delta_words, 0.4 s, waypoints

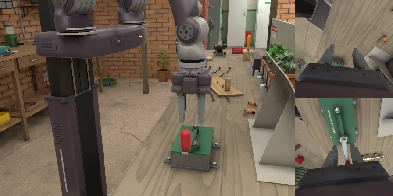R 105 273 682, 0 100 0, 96 0 -28, 38. L 150 223 1023, 0 100 0, 100 0 3, 56. Base. Camera 416, -1 30 95, 100 4 0

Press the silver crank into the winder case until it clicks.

R left 27 up 66 away 17 tipaway 0 open 31 L away 1 tipaway 0 B500500499
